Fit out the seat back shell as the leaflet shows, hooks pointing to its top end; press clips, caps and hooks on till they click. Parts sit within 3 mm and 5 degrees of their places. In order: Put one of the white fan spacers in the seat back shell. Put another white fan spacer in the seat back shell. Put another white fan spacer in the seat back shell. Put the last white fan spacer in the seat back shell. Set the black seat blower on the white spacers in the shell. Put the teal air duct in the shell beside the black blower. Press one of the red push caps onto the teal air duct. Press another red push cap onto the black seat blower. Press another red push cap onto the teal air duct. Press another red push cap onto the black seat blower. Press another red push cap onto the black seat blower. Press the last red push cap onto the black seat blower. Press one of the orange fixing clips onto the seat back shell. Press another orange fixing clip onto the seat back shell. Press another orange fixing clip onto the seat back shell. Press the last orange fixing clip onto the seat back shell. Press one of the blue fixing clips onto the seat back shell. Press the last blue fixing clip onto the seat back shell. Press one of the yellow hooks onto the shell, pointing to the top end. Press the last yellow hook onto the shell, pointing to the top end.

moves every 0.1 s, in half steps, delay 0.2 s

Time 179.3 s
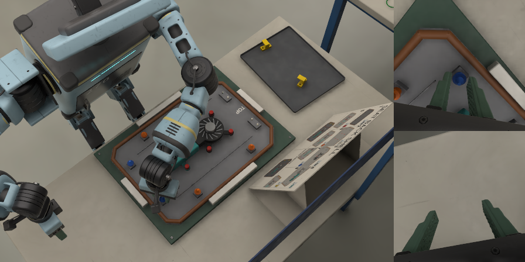C561 R387825351500600500434500575070e313781373 L460850381499600500404499527026e492781451

L555468551500492500500
L575482567500484500500e583472556
L581492573500478500500e584476566
L581498576500476500500e581484573
L581500576500474500500e574492576
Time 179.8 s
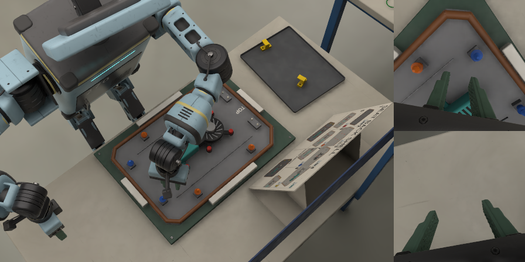C561 R387825351500600500434500575070e313781373 L470841391499600500402499520031e505774459

L583500577502474501500e568492582
L583502577502476501500e561494584
L583502577501476498500e553494583
L583500577501476498500e546492586
L583500577502474501500
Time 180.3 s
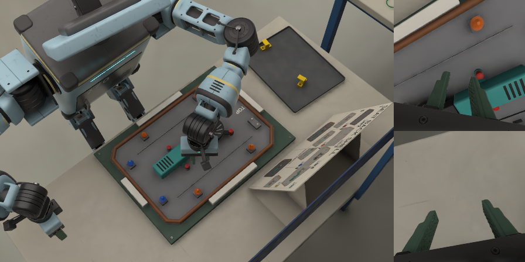C561 R387825351500600500434500575070e313781373 L492841411499600500400499497031e525771481

L583502577502474501500
L583502577500476500500
L583502577500476500500e523502592
L583500577501476498500e516500588
L581500576501474498500e510500586
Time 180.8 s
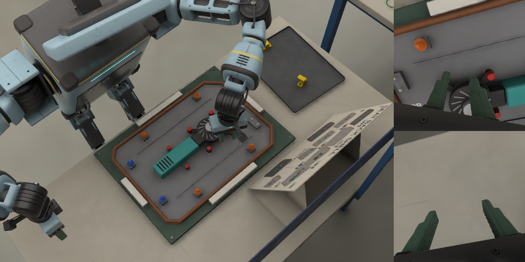C561 R387825351500600500434500575070e313781373 L515841432499600500403499474031e536772506

L580502578502474501500
L584498576500476500500
L583504577502476501500
L583500577500476500500
L583500577500474500500e492506562
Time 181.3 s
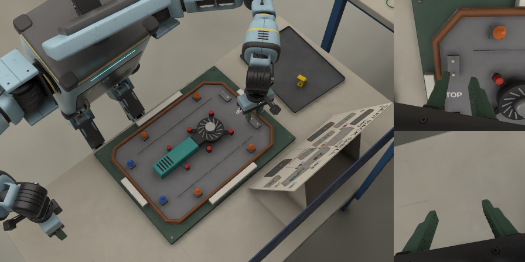C561 R387825351500600500434500575070e313781373 L535841451499600500411499454031e538773530

L581502576501474498500e489504560
L581500576501474498500e489506553
L583502577500476500500e489508545
L581502576500476500500
L580502575501476498500
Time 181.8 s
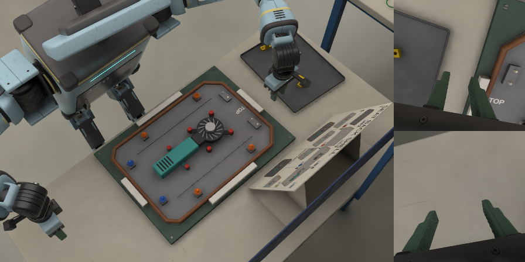C561 R387825351500600500434500575070e313781373 L559841474499600500426499433031e536776547

L576510570503482499500
L567514562500488500500
L548520544500494500500
L528522526
L512516511
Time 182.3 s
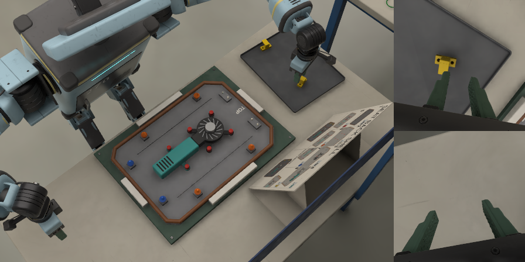C561 R387825351500600500434500575070e313781373 L580843493499600500439499420031e534778554

L503506502
hold
hold
L498510499
L498522499
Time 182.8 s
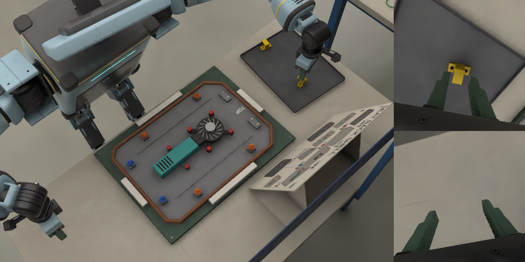C561 R387825351500600500434500575070e313781373 L584846497499600500440500420031e534780554

L499534502500498500500
L500538500
L500534500e501500496
L500524500500500500470
L500512500
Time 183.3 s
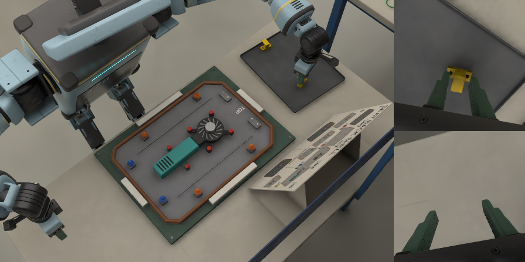C561 R387825351500600500434500575070e313781373 L584853497499600500441500419031e534781553

L500508500
hold
hold
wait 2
L500480500
L498456499498502499500
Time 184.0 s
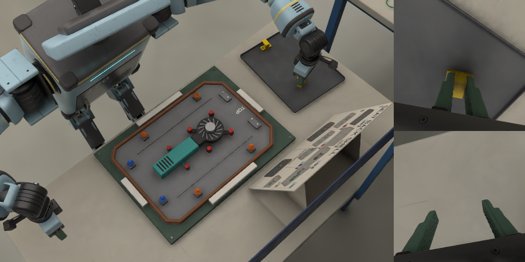C561 R387825351500600500434500575070e313781373 L584856497499600500441500419017e534781552

L489442491498512499500
L477442480500524500500
L465454467502544501500
L453468454502562501500
L445482446500570500500
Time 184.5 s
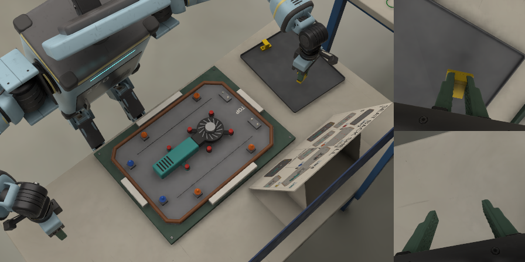C561 R387825351500600500434500575070e313781373 L581845494500600499434499425017e534779555

L441490444500570500500e507488478
L441498444500570500500e508486474
L442498442500570500500
L441500444500570500500
L441500444500570500500
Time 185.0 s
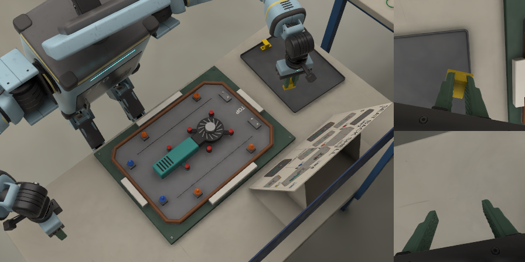C561 R387825351500600500434500575070e313780373 L567840481500600500402500478017e535776550

L441500444499570502500
L441500441501570503500e508488455
L440502443500570500500
L443500445500566500500
L448498451500552500500
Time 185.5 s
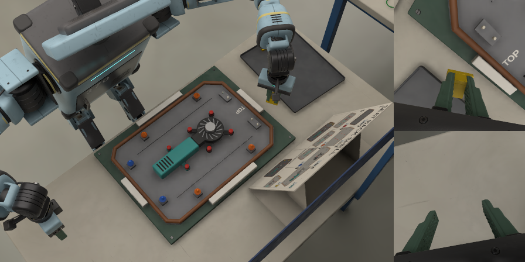C561 R387825351500600500434500575070e313781373 L551840465499600500410499543017e537775541

L457500459500534500500
L470502470500516500500
L480500479
hold
L497500498
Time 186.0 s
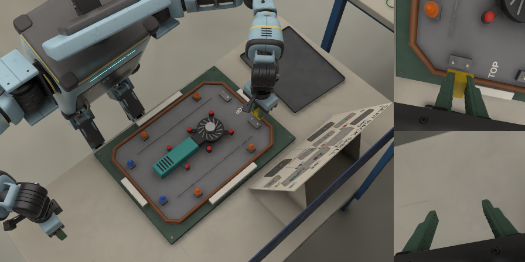C561 R387825351500600500434500575070e313781373 L538840453499600501434499575017e538774530

hold
hold
L502512501
L503526502499500502500
L503534502e501510498
L500534500e501508498
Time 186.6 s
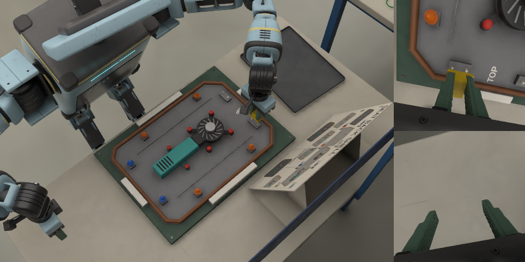C561 R387825351500600500434500575070e313781373 L537841452499600500434499575017e538774528

L498524499e501504496
L499518502
L500518500
L500524500
L500524500
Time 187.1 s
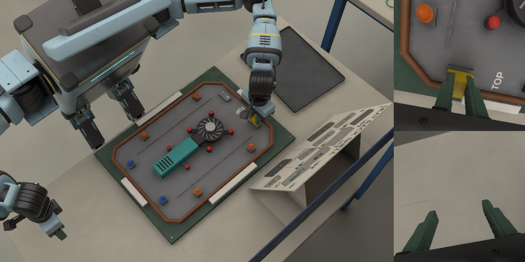C561 R387825351500600500434500575070e313781373 L537849452499600500434499575017e538776528

L500528500
L500530500
hold
hold
L500522500
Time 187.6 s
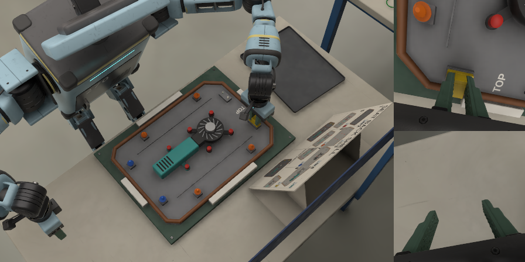C561 R387825352500600500434500575070e313781373 L537850453499600500434500575017e539777527

L500512500
L500504500
L500496500
hold
hold
hold
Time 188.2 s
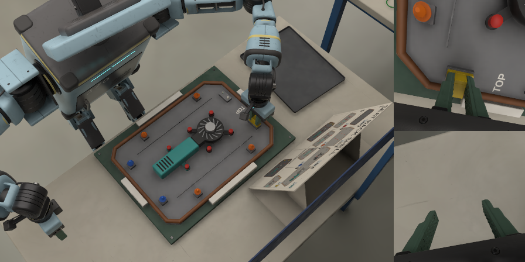C561 R387825351500600500434500575070e313781373 L537850453499600500434499575017e539778528

L500494500
L500494500500500500513
hold
L498498499
hold
L500498500
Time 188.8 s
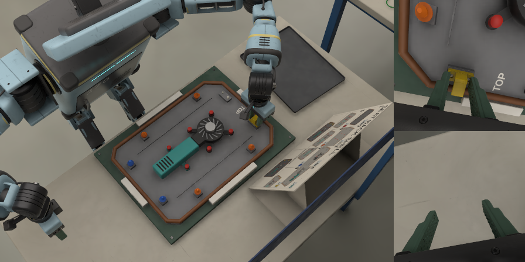C561 R387825351500600500434500575070e313781373 L537850453500600500434500575030e539777528

L499478502
L500458507
L505456535500492500500
L512468568500480500500e493490572
L517482590500466500500e487496592
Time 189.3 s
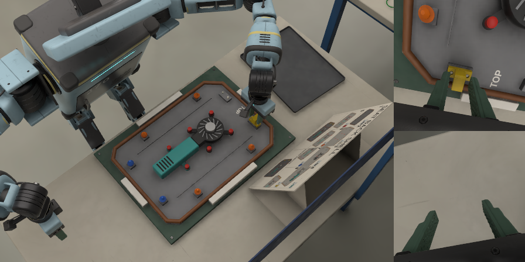C561 R387825351500600500434500575070e313781373 L537845453499600500434499575030e538776529

L517492600499454502500
L518498603500448500500
L519502604502446501500
L520500603502446501500
L518500603502446501500
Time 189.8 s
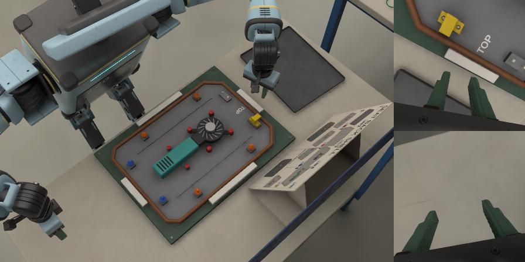C561 R387825351500600500434500575070e313781373 L541840473499600499416500554030e534777553

L516502605500446500500
L519502604500446500500
L519500604502448501500
L518500603502448501500e439532563
L517504600501446498500e439532558
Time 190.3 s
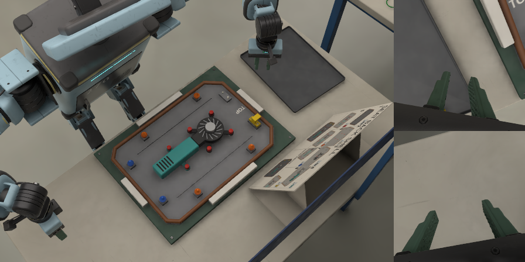C561 R387825351500600500434500575070e313781373 L546840504499600499400499500030e521784578

L516508598501448498500e441532549
L517512593502460501500
L513518581502476501500
L508524556502488501500
L506526531
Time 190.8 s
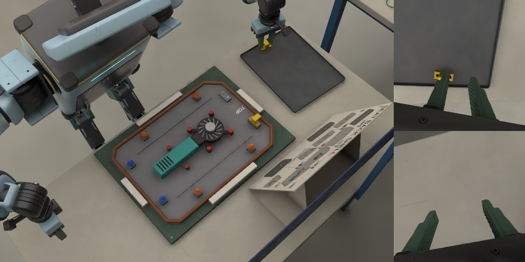C561 R387825351500600500434500575070e313781373 L551841531499600499410499456030e505792593

L503516509
L501506503
hold
L500500500
L501502498
L503510499
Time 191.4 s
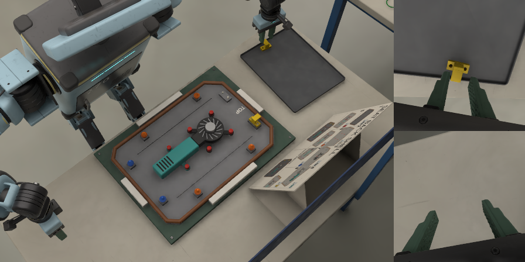C561 R387825351500600500434500575070e313781373 L552846539499600500413499451030e500793596

L506520499499502497500
L506530499
L503536499e501504498
L500532500e502508497
L501524498500500500470
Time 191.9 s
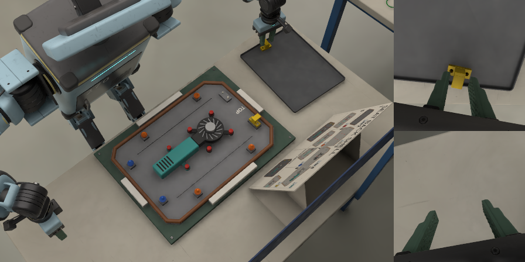C561 R387825351500600500434500575070e313781373 L553851539500600500412500452030e500792595

L500514500
L500508500
hold
hold
hold
hold
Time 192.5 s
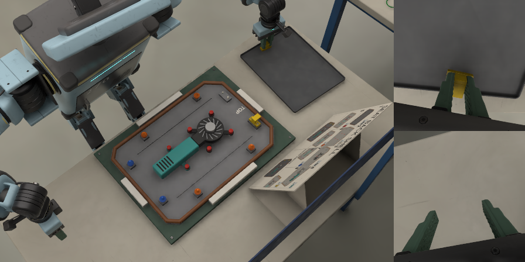C561 R387825351500600500434500575070e313781373 L553855539500600500412500452017e501793595

L499480502
L497456498500502500500
L488440482500510500500
L476438464500522500500
L462450446500538500500e519500486
L452470432502554501500
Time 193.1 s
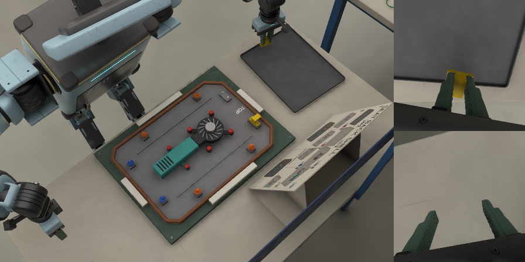C561 R387825351500600500434500575070e313781373 L552846536500600499410500456017e501792595

L445486420502562501500
L442494418499564502500
L442498418499562502500
L442500418500562500500
L443502416500562500500
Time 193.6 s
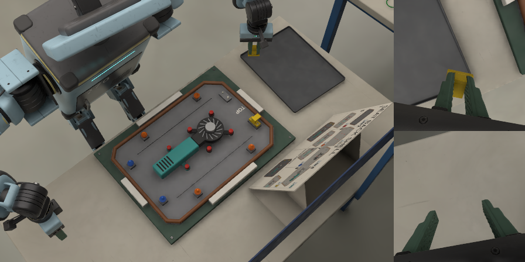C561 R387825351500600500434500575070e313781373 L538840517500600500400500507017e509789590

L443500416499562502500
L442500418499562502500
L444500419499560502500
L447500424500546500500e552468415
L453500430500530500500e542468415
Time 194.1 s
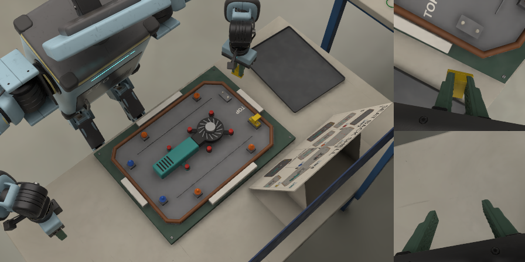C561 R387825351500600500434500575070e313781373 L522840495499600500421499561017e523783574

L465498448500514500500e529476438
L475500469499504502500
L488500485
hold
hold
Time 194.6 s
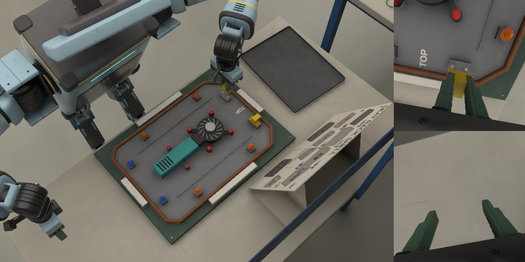C561 R387825351500600500434500575070e313781373 L512840481499600500434499575017e533776555

hold
L502512501
L503524502
L502532501
L503532499
L500526500
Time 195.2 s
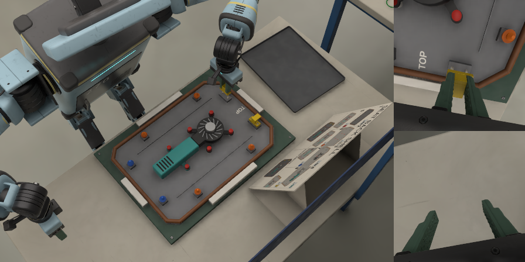C561 R387825351500600500434500575070e313781373 L512843481499600500434499575017e533777554

L500518500
L500518500
L500520500
L500520500
L500526500
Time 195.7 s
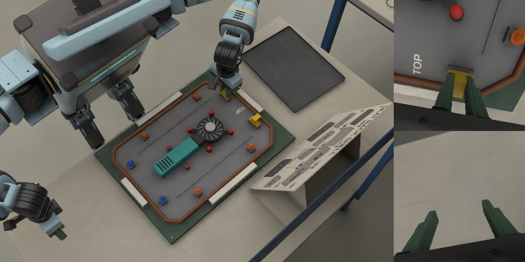C561 R387825351500600500434500575070e313781373 L512849481499600500434499575017e534780554

L500528500
hold
hold
L500518500
L500512500
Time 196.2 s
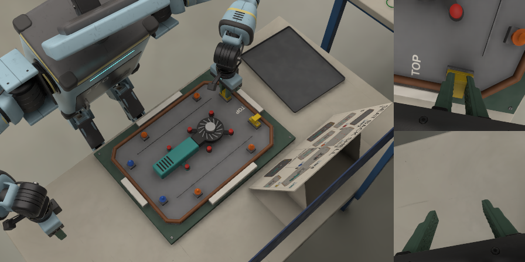C561 R387825351500600500434500575070e313781373 L512850481499600500434500575017e534780554

L500504500
L500496500
hold
hold
hold
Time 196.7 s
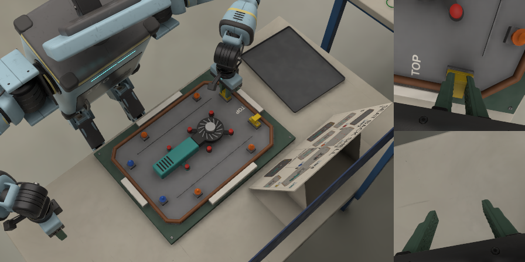C561 R387825351500600500434500575070e313781373 L512850481499600500434499575017e534780554

hold
L500496500501500498513
hold
L500496500
L500500500502500501500
L500488500
L500466500e499482502
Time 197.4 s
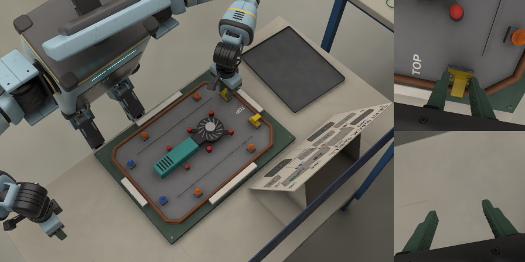C561 R387825351500600500434500575070e313781373 L512849481500600500434500575030e534780554

L511448505
L532442514
L550442522
L562446527
L568448528500500500540
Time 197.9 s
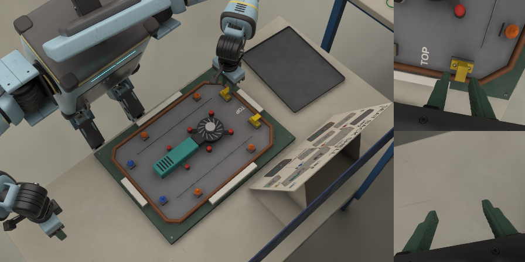C561 R387825351500600500434500575070e313781373 L515840482499600501434499575030e533777557

L572450529501500498540
L570454528501500498540
L564460526501500498540
L550468522500500500540
L536476514500500500530
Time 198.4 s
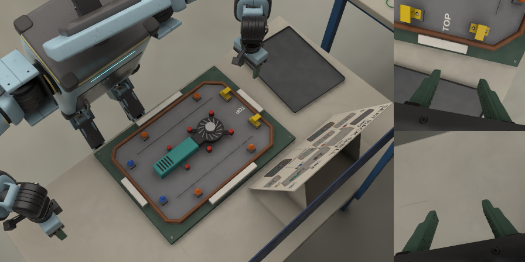C561 R387825351500600500434500575070e313781373 L534826489500600500434499575066e528777566

L521488509
L508496503
hold
hold
L500500500
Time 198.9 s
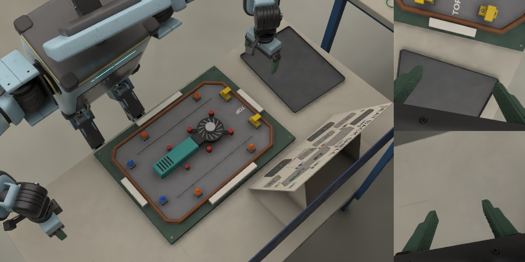C561 R387825351500600500434500575070e313781373 L542820493499600500434499575110e527778567

hold
hold
hold
hold
hold
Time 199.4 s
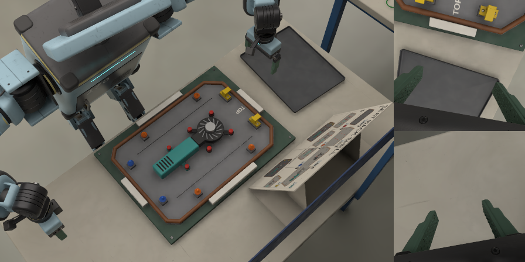C561 R387825351500600500434500575070e313781373 L542820493500600500434500575110e527777567

hold
hold
hold
hold
hold
